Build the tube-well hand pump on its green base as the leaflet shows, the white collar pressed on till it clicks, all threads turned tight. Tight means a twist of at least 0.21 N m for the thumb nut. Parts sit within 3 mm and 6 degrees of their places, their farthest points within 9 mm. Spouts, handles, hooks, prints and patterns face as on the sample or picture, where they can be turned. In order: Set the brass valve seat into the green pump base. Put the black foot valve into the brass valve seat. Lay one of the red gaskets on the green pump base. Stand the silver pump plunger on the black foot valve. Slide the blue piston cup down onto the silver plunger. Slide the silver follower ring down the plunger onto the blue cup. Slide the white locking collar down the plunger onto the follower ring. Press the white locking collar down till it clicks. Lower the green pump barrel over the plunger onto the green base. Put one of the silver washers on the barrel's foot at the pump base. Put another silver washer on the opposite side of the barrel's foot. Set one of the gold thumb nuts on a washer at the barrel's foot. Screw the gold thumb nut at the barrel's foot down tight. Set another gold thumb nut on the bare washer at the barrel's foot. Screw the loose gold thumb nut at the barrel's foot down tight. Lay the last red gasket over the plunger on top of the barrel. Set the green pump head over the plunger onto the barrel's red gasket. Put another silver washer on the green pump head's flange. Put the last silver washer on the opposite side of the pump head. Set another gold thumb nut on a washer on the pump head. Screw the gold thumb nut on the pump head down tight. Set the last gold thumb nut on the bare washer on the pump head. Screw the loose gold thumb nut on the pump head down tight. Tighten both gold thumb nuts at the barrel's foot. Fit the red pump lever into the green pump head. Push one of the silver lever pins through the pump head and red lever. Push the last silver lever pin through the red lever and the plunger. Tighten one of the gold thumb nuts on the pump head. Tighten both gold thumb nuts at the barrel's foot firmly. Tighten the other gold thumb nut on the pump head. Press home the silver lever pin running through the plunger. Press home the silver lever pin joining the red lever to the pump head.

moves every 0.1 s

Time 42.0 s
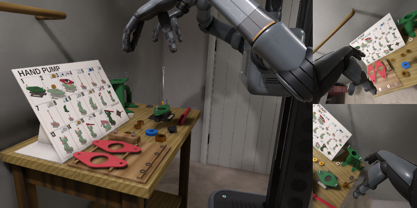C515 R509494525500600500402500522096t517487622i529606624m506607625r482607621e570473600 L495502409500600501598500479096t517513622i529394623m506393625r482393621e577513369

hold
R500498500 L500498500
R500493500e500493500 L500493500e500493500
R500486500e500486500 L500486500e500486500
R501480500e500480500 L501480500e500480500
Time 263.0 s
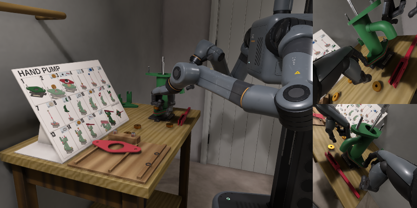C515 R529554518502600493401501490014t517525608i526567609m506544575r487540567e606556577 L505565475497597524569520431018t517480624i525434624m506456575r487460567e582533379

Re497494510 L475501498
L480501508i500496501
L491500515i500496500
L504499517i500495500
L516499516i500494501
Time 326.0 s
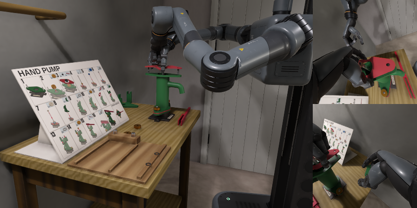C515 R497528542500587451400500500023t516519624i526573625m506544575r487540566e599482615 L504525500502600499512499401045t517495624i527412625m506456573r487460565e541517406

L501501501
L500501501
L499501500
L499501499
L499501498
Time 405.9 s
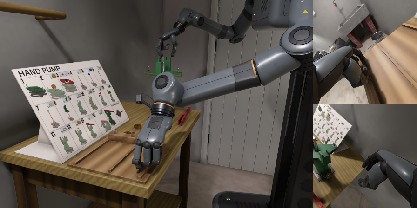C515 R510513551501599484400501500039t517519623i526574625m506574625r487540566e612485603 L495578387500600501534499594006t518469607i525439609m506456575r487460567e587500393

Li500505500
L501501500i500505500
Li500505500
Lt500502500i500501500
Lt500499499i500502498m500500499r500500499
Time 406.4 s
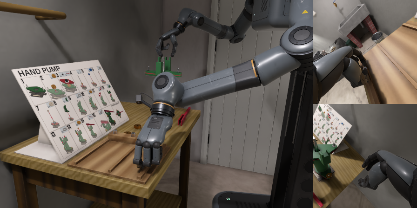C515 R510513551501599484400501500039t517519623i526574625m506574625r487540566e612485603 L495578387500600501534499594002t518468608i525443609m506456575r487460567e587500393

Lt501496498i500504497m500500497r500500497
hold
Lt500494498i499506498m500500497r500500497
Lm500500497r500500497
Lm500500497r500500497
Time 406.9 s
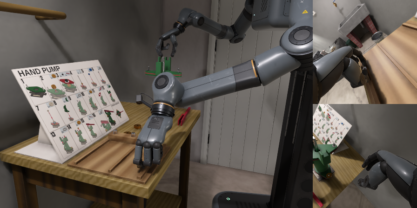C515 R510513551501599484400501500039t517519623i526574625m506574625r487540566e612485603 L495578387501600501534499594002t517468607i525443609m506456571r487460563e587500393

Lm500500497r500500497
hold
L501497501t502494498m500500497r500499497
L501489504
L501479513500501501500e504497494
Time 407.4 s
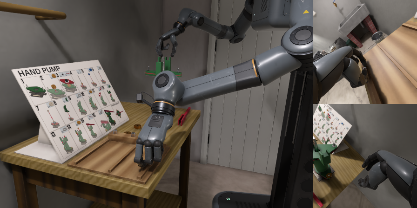C515 R510513551501599484400501500039t517519623i526574625m506574625r487540566e612485603 L495576387501600501533498594002t516468607i525444609m506456566r487459558e588500392

L503471528499502502500m500500497r500499498e506498495
L505469539498504502500e506501498
L507469545498506502500e505502501
L507469546499507503500e504503502
L508470546499508503500e502503503
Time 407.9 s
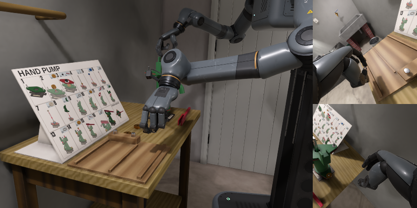C515 R510513551501599484400501500039t517519623i526574625m506574625r487540566e611485603 L498562405497600499540502592002t516468607i525444609m506456564r487458556e591500391

L509472545498509502500e500503505
L509473545498509502500e497503506
L509472547498510502500e495504507
L509473548498511502500e493505509
L509474547499511503500e491504510
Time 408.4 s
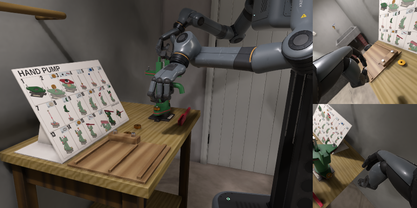C515 R510513551501599484400501500039t517519623i526574625m506574625r487540566e611485603 L503546430491600497555508583002t516468607i525444609m506456563r487458556e590502395

L510474547499511503500e489504511
L510474547498512502500e487504513
L511475547498513502500e485504515
L512476548498513503500e485504516
L512477548498513503500e483503518
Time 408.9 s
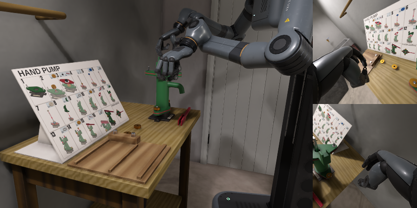C515 R510514551501599484400501500039t517519623i526574625m506574625r487540566e611485603 L509531458485599495573515566002t516468607i525444609m506456563r486458556e583504402

L512478549499514502500e482502520
L513479549499515502500e482502521
L514481549498516503500e483501521
L516484549498517503500e484500522
L516491544499517502500e488500517
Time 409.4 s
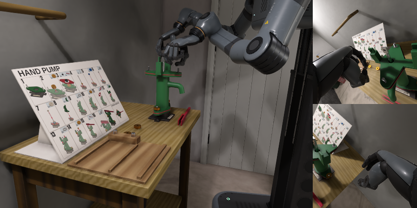C515 R510513551501599484400501500039t517519623i526574625m506574625r487540566e611485603 L516520484478598497588521543002t516468607i525444609m506456563r487458556e573505413

L515499534499515502500e493500509
L512505522500512502500
L506508510t503494498i499506496m500499500r500499500
L502508502501502500500
L500508499
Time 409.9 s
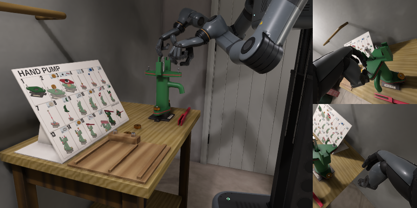C515 R510513551501599484400501500039t517519623i526574625m506574625r487540566e611485603 L521522495475597500593524527003t517468608i525444609m506455563r486457556e572505415

L500506499
hold
hold
hold
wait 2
L500501500
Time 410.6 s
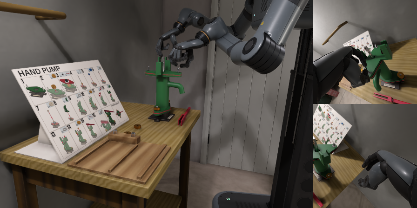C515 R510513551501599484400501500039t517519623i526574625m506574625r487540566e611485603 L521524494476597501593523527003t518468608i525444609m506455563r486457556e573505415

L501502500
L501502500
L500502500
L500502500
hold
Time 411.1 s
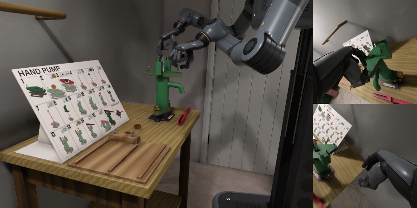C515 R510513551501599484400501500039t517519623i526574625m506574625r487540566e611485603 L521525494476597501593523527003t518468608i525444609m506455563r486457556e573505415

L500501500
hold
L499500499
L498500499
hold
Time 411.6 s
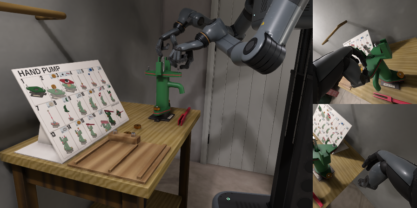C515 R510513551501599484400501500039t517519623i526574625m506574625r487540566e611485603 L521525494476597501593523527003t518469608i525444609m506455563r486457556e573505414

L499500500
L498500500
hold
L499501499500500499500
L499502500500500498500
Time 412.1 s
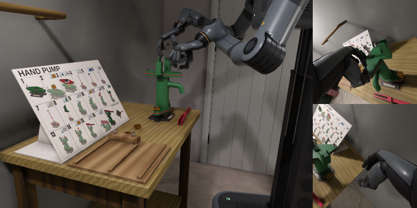C515 R510513551501599484400501500039t517519623i526574625m506574625r487540566e612485603 L521525494476597501594523527003t518469608i525444608m506455563r486457556e573505414

L499502500501500496500
L500501500501500496500
Li500504498
hold
hold
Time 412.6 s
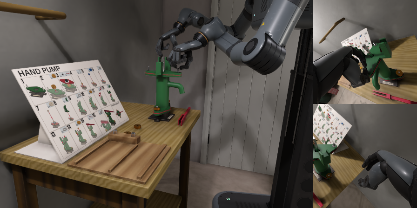C515 R510513551501599484400501500039t517519623i526574625m506574625r487540566e611485603 L521526494480598502594518527003t518469608i525444609m506455563r486457556e573505415

L500503500502501495500
L500505500503501490500
L499506499503501489500
L499505499502500491500e499500500
L499502499502500495500
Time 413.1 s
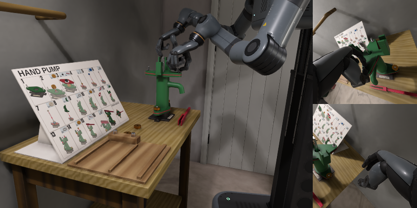C515 R510513551501599484400501500039t517519623i526574625m506574625r487540566e611485603 L521528494495600506596504527003t518469608i525444609m506455563r486457556e574506415

L500500500t501493496
L501500500500500500500
hold
Lt501495498i500504498
Lt500499499i500502499
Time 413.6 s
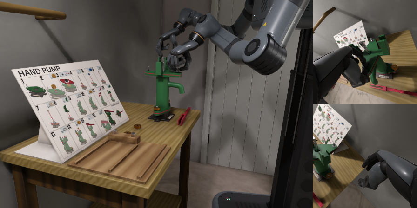C515 R510513551501599484400501500039t517519623i526574625m506574625r487540566e611485603 L521528494496600506596502526003t518468608i525443609m506455563r486457556e574506415

Lt500501501i500500499
Lt500502501i500499500
Lt500503500i500497500
Lt500505500i501493501m500501503r500501502
Lt500506500i501491500m500501507r500501505
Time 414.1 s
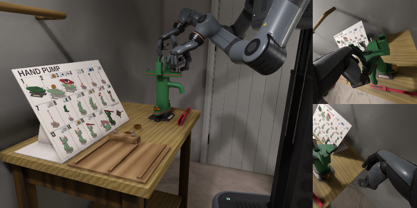C515 R510513551501599484400501500039t517519623i526574625m506574625r487540566e611485603 L521528494496600506596502526007t518471608i525440609m506455564r486457557e574506415

Lt500504500m500502507r500501505
Lm500500507r500501505
Lm500500505r500501505
Lr500501504
Lm500500502r500501503
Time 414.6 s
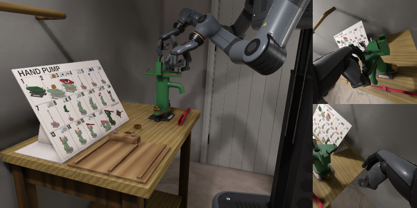C515 R510513551501599484400501500039t517519623i526574625m506574625r487540566e611485603 L521528494496600506596502526014t518475608i526433609m506456574r487459565e574506415

L500499500
L500496500
L500491500r500500501
L500485500
L500482500
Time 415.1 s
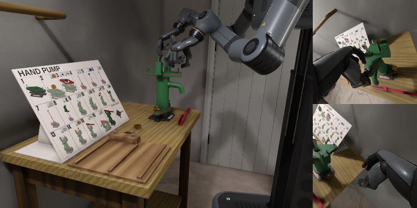C515 R510513551501599484400501500039t517519623i526574625m506574625r487540566e611485603 L521524494496600506596502527014t518475608i526433609m506456575r487460567e573506416

L500487500t500499500
L500495500
hold
hold
hold
L500499487500504500500
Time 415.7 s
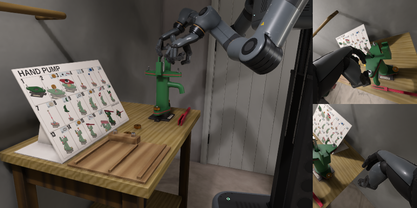C515 R510513551501599484400501500039t517519623i526574625m506574625r487540566e611485603 L521521494496600506596502526013t518474608i526433609m506456575r487460567e572505417

L500498473500509500500
L500498462500512500500e515486452
L500498458500513500500e518481447
L500498461500513500500
L500498469500511500500
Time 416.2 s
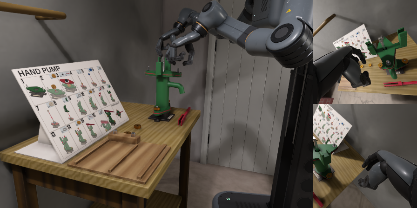C515 R510513551501599484400501500039t517519623i526574625m506574625r487540566e611485603 L521520475497600507600503504013t518474608i526433609m506456575r487460567e580498394

L500498483500506500500
hold
hold
hold
hold
L500500499t499503503i500496505
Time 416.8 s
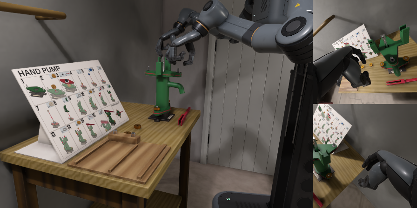C515 R510513551501599484400501500039t517519623i526574625m506574625r487540566e611485603 L521520472498600507600502501013t518474608i526433609m506456575r487460567e584495388

Lt499513512i501484514
Lt499527515i502470515
Lt500532511i502470509
Lt500526503i502478501
hold
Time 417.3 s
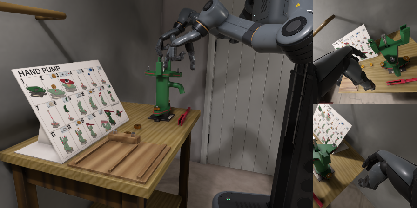C515 R510513551501599484400501500039t517519623i526574625m506574625r487540566e611485603 L521520472497600507600502501063t516507624i529398625m506456575r487460567e584495388

Lt500506498
hold
L499502500500501500500t501498501i500502501
L492509498500505500500t500492502i499508501
L484518496500510499500t500486502i499511501
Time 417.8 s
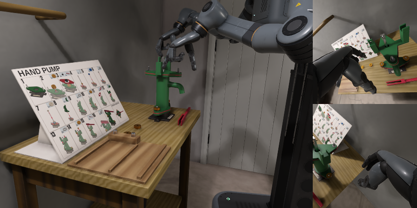C515 R510513551501599484400501500039t517519623i526574625m506574625r487540566e611485603 L519522472498600507600502498066t517510623i529398625m506456575r487460567e584494387

L476524495500515499500t500485501i499512500
L472527494500517499500t500489500i499511500
R500500500 L469528493500518499500t500491500i499512500
L469527493500518499500t500489500i499512500
L469527493500517499500t500488500i499512500
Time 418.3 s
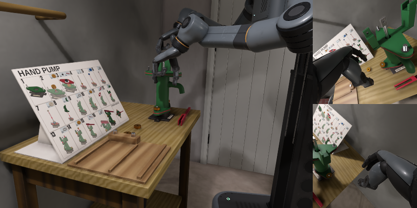C515 R510513551501599484400501500039t517519623i526574625m506574625r487540566e612485603 L507534469502600507596500471041t517493624i527415625m506456575r487460567e580488383

L469527493500517499500t500490500i499510500e480487499
L470528493501518499500t500493500i500505500
L471528493501518500500t500503500i500502500
L472530494500518500500t500498499i499507499m500500498r500500498
L474532495500517499500t500498500i500501500m500500501r500501500
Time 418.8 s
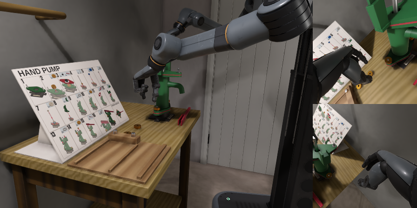C515 R510513551501599484400501500039t517519623i526574625m506574625r487540566e612485603 L489551465506600505579498439025t517484624i526427625m506456574r487460567e568482386

L477534495500517499500t500496499i500503499m500499500r500500499
L481534496500517499500t500498500i500497500m500500501r500500501
L486532497500516500500
L491527498500513500500
L496517499500507500500
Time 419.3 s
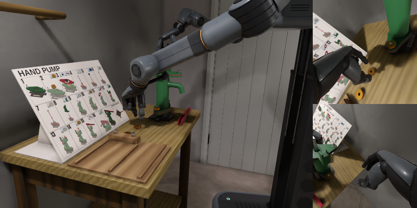C515 R510513551501599484400501500039t517519623i526574625m506574625r487540566e612485603 L480569463509600503559497419022t517480623i526427625m506456575r487460567e555481396

hold
hold
hold
hold
hold
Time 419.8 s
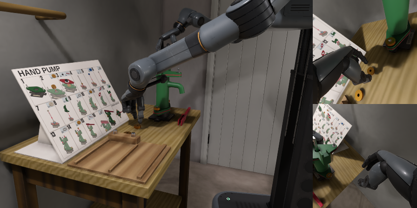C515 R510513551501599484400501500039t517519623i526574625m506574625r487540566e612485603 L480570463509600503558497418022t517480623i526427625m506456575r487460567e555482398

L500508500500501500500
L501516500
L501518500
L500514500
L500508500
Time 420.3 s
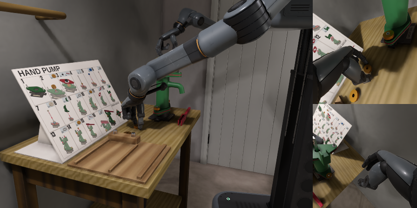C515 R510513551501599484400501500039t517519623i526574625m506574625r487540566e612485603 L480577463509600503557497418022t517480623i526427625m506456575r487460567e555485401

hold
hold
hold
Lt500495500i500504500
hold
hold
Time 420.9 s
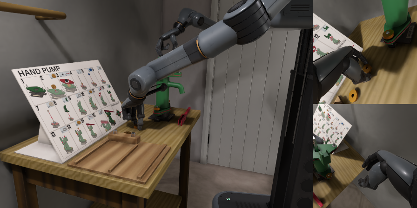C515 R510513551501599484400501500039t517519623i526574625m506574625r487540566e612485603 L480577463509600503557497418016t517476623i526430625m506456575r487460567e555485402

Lt500496500i500504500
Lt500496500
Li500504500
Lt500500499i500501500
Lt500496499i499504499m500500499r500500499
Lt501493498i500507498m500500497r500500497
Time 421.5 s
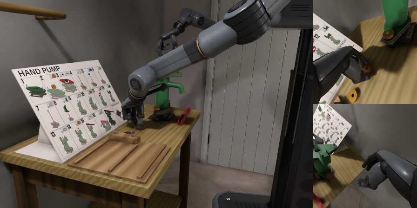C515 R510513551501599484400501500039t517519623i526574625m506574625r487540566e612485603 L480577463509600503557497418012t517473623i525433625m506456574r487460566e555485402

hold
Lt501493499m500500497r500500497
Lm500500497r500500497
Lm500500497r500500497
Li500507499m500500497r500500497
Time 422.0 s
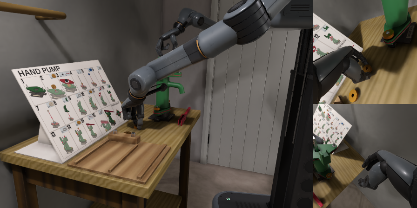C515 R510513551501599484400501500039t517519623i526574625m506574625r487540566e612485603 L480577463509600503557497418011t517472623i525434624m506456569r487460561e555485402

hold
L500494501m500500497r500500497
L500485503
L499473507500502500500
L500462514500505500500m500500497r500499499
